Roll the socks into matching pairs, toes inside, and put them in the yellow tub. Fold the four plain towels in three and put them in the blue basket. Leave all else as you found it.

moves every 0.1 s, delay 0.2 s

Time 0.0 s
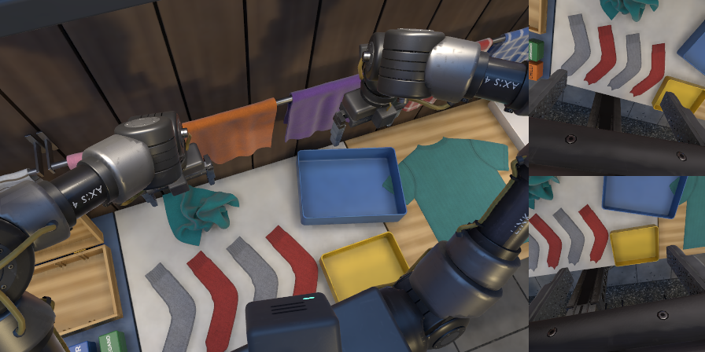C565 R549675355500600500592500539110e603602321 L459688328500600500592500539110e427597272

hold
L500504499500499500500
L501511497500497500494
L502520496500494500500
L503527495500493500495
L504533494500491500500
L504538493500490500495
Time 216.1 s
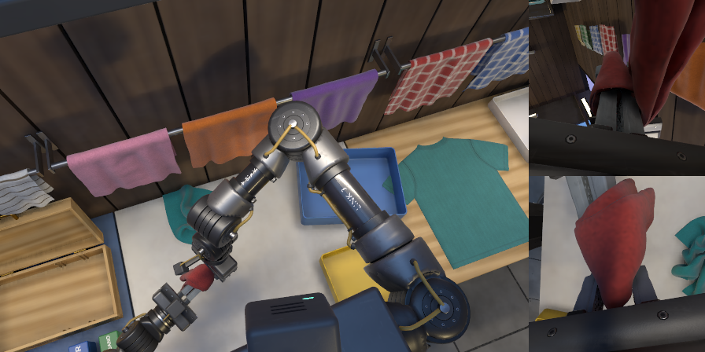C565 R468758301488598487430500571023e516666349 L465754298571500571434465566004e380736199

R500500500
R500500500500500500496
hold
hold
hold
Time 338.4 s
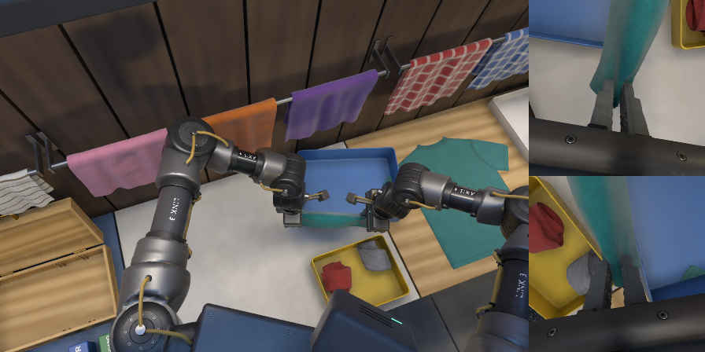C565 R575780343489599511505490599013e629683312 L525780346514599509495510401010e460686352

hold
hold
hold
hold
R503500503 L503500503500500500500
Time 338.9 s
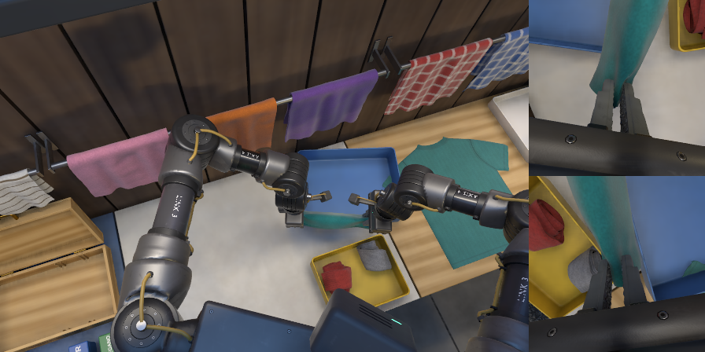C565 R575780342490599511506490599013e631683309 L525780346515599509494510401010e462686354

R504501507500499499500 L504501506
R507502512 L506502510499499500500
R509503516499499499500 L508503512
R511504519499499499500 L511504515499499499500
R513504521499498499500 L513504516500498499500
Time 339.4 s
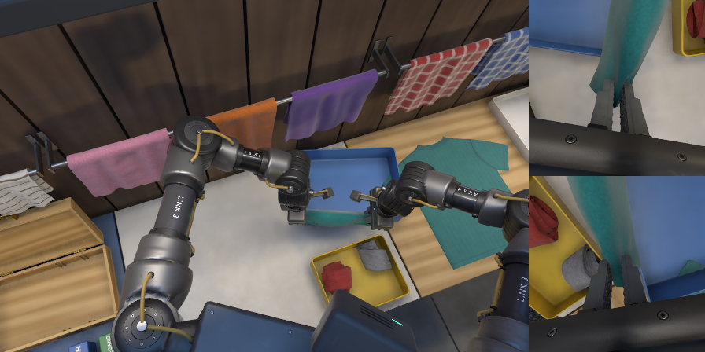C565 R578781346490599510505490599013e630683310 L527781349515599508495509401010e463686353

R514504522499498499500 L513504518500498499500
R514504524499498498500 L514504519499498499500
R514504524499498498500 L514504520499498499500
R514504525499497498500 L514504520499498499500
R515504524 L513504519499498499500
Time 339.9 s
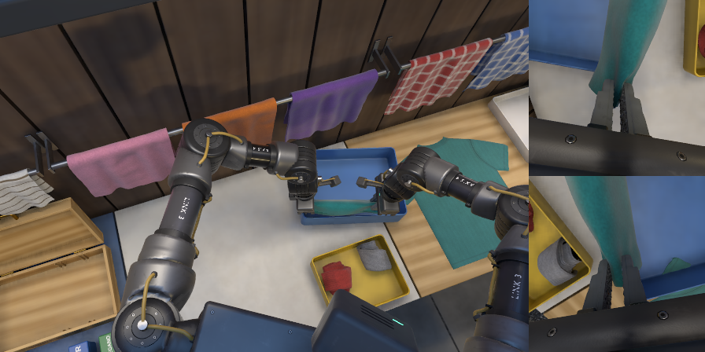C565 R585783358492599507501493600013e625684313 L535783359516598507499507400009e469688352

R513504522500498499500 L513504518499498499500
R512504519500498499500 L512503515499498500500
R510503517499498498500 L510503513499498500500
R509502514 L507502511
R506501511500499499500 L505502509500499499500
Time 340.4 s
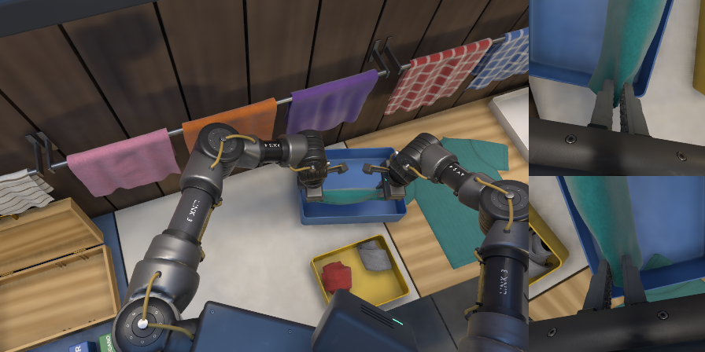C565 R591785369494600505497494600013e618686316 L541785367516598506503505400009e476690351

R503500506
L501500501
hold
hold
hold
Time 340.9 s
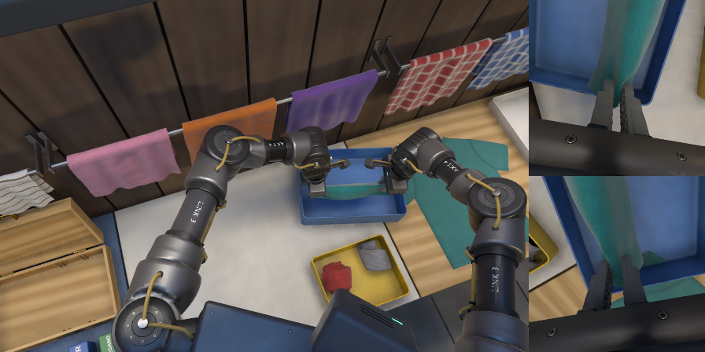C565 R593786372494600505496494600013e615686317 L543786369517598506503506400009e477691350

R500501500 L500500500
R500505500e498502501 L500504500e502501500
R500512500e498509501 L500512500e502508500
R501519500e499518501 L500520500e501518500
R501526500e499525500 L499526500e501525499
R500525500e498524500 L499525500e501524499
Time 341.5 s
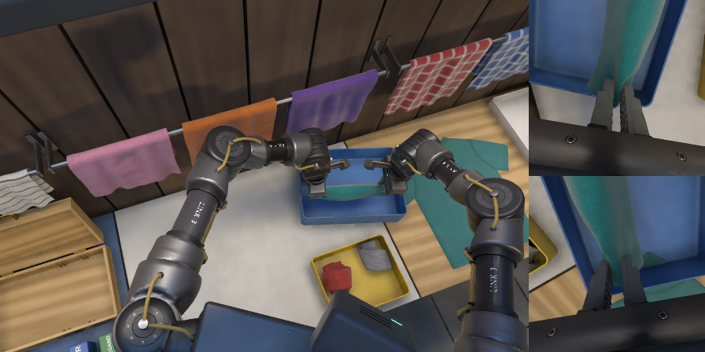C565 R593788372494600506496494600013e614688317 L543788369517598506503506400009e478692350

R500519500e499519500 L500519500e501519500
R500517499e500517501 L500517499e500517500
R500517499e500518501 L499517499e500518501
R500519499e500519500 L499519500e499520501
R500520500e500520500 L500520501e500520500
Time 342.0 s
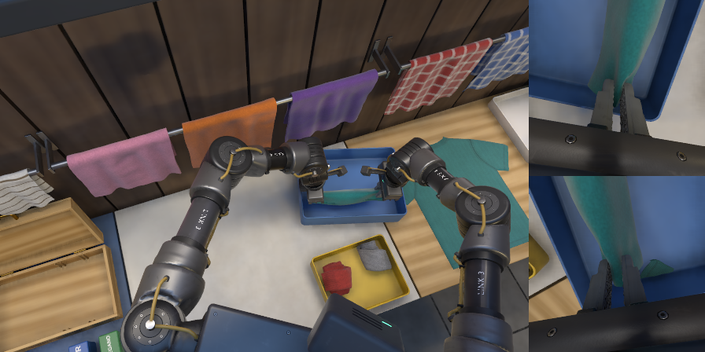C565 R593800371495600505496494600013e614700317 L543800369517598506503506400009e478704350

R500519500e500519500 L500518500e500519500
R500513500e501515500 L500513499e499515501
Re501507501 Le499508502
hold
hold
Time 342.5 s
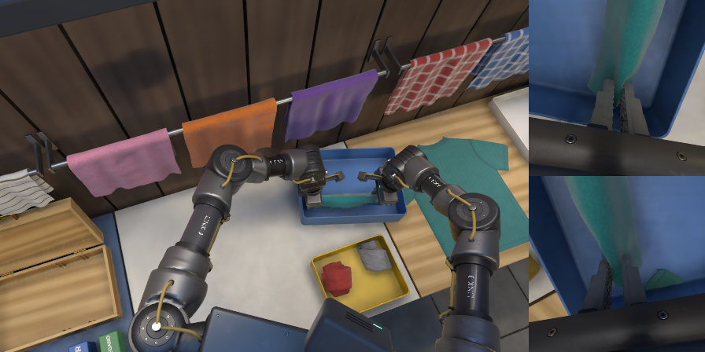C565 R593808372494600506496494600013e615708317 L543808370517598506503506400009e478712350

hold
L500501500499499500500
hold
R501502499499499500500 L500502498
R501504497 L500504496499500501500
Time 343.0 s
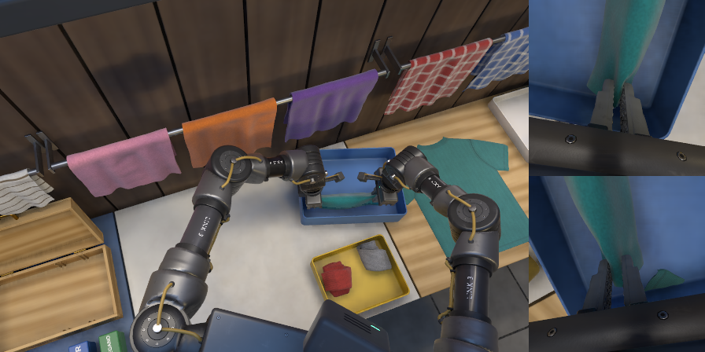C565 R593808372494600505496494600013e615708317 L543808369517598506504505400009e478712350

R501507495499500500500 L500507495499500502500
R501509494498500500500 L501508495498500502500
R502510494 L501509494498500502500
R501510495498500499500 L501510495498500502500
R501509496498500499500 L500510496498500501500
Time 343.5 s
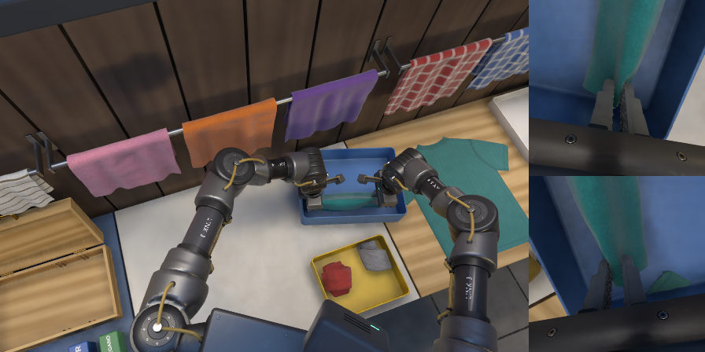C565 R593811370494600504496496600013e614709317 L543811368515599504504504400009e480714349

R500509498498500500500 L500509497497500501500
R500509498498500500500 L500509498
R501509499497500500500 L500509499498500501500
R501509499 L500510499497500501500
R500509499498500499500 L500509499
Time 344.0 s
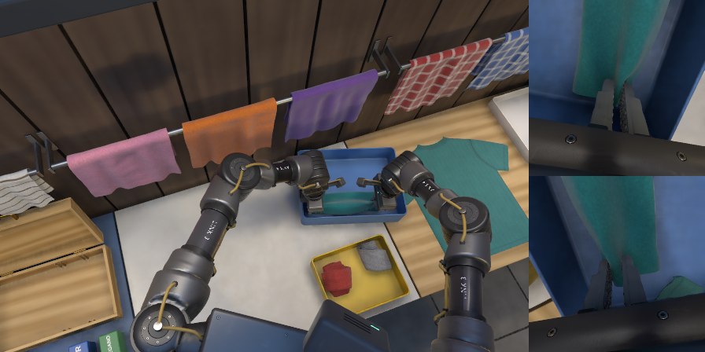C565 R594815368494600500496499600013e612713317 L543815366513599501504500400009e483717348

R501509499498500499500 L499509499498500501500
R501506500 L500507500
R501504499 L499505499499500500500
R501503499
hold
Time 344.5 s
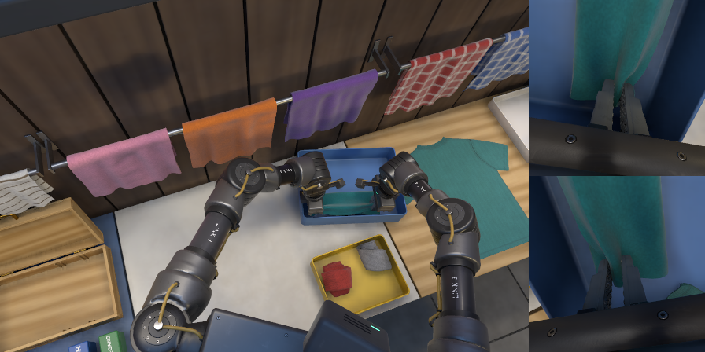C565 R594819368495600497496503600013e607716318 L544819366512599498504497400009e486720346

L499504500499500501500
hold
hold
R501502500499500500508 L499503500500500501515
R501501500499500500515 L499502500500500501509
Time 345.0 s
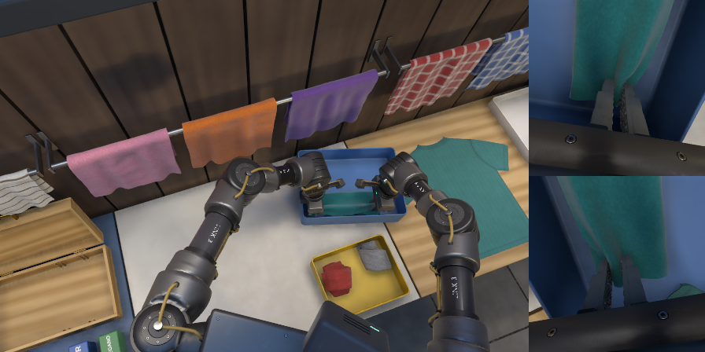C565 R594819368495600497496503600013e607717318 L544819366513599497504497400009e486720346

hold
R501501500500500499507 L500502500499500500506
L500501500
hold
R500501500500500500497
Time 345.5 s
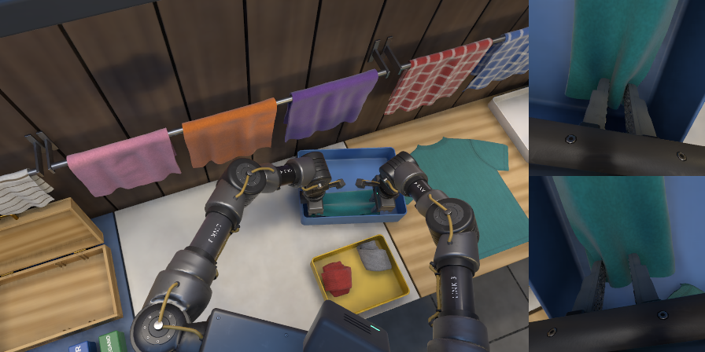C565 R594819368495600497496503600028e607716318 L544819366512599497504497400024e486720346

hold
hold
R500501500500500500512 L499501500500500500510
hold
hold
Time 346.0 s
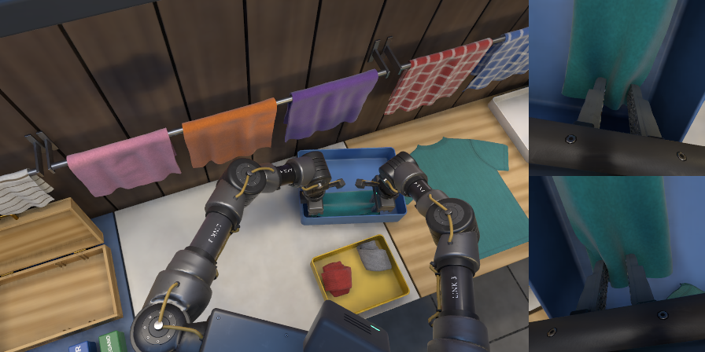C565 R594819368495600497496503600022e607716318 L544819366512599497504496400026e486720346

hold
hold
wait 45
R500501500499500500508 L500501501500500500507
hold
R500501500500500500500
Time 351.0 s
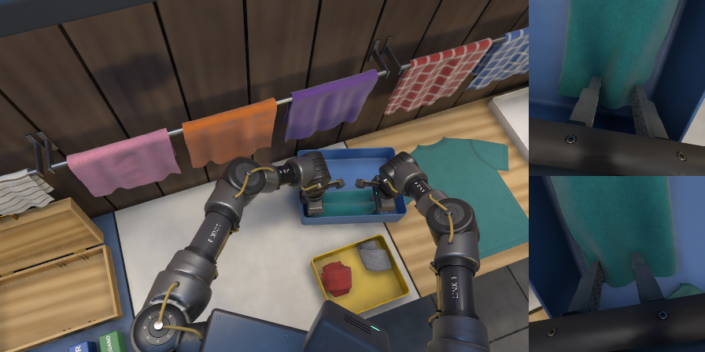C565 R594819368495600497496503600038e607717318 L544819366513599497504497400036e486720346

hold
R501500500500500500504 L500501500500499501503
hold
L500501500500500500500
R500498501 L499498501
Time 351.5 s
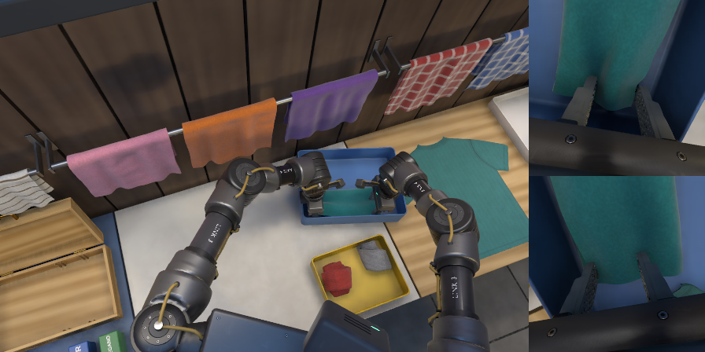C565 R594819368495600496496503600046e607716318 L544819366512599497504497400046e486720346

R500495501501500500500 L499495501
R500491501 L500491501501500500500
R500488500502500500500 L500488500502500500500
R500484501502500500500 L500484500503500500500
R499481500503500500504 L500481500503500500504
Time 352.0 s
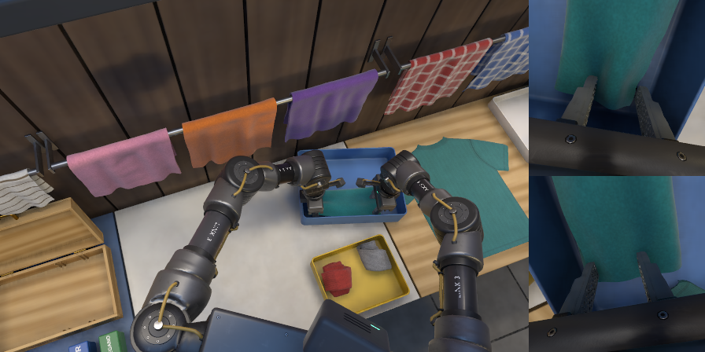C565 R594816368495600498496502600046e610714318 L543816366512599499504498400046e485718347

R498478499504500500500 L500478500504500500500
R499474499505500501500 L499475500505500500500
R500473499505500501500 L499473499505500500500e490479506
R499472499506500500500 L499472499505500499500e491479506
R499474499506500500500 L499474498505500500500e492480504
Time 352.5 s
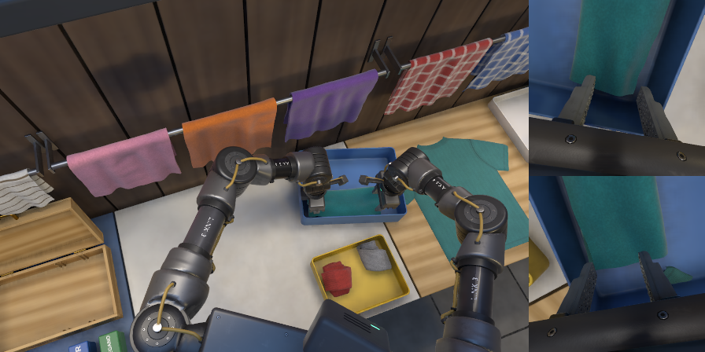C565 R594804368494600505496495600050e620705315 L543804366513599506504506400050e480710350

R499476499505500501500 L499476499505500500500e495483503
R499481499504500501500 L499481499504500500500e497485503
R499485499e508489496 L499485499503500500500e497490502
R500492500501500500500 L499492500e498496501
Le500497500
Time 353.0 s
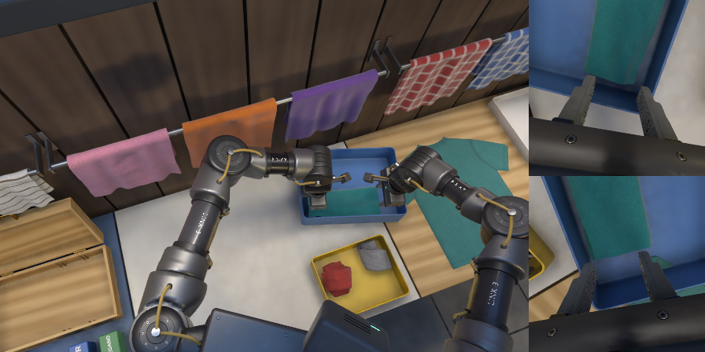C565 R593794367494599513496486599050e627699312 L543794365513598513504513401050e478703352

L500501500
hold
hold
hold
R500498501503499501500 L502499501503501497500
